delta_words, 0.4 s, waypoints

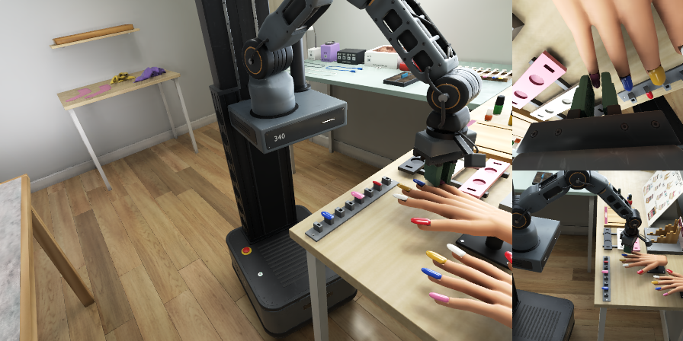R 336 405 553, 0 100 0, -98 0 -17, 15. Base. Camera 1271, -8 51 85, 99 15 0

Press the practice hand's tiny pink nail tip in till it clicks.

R right 1 up 5 tipaway 0 B500500500
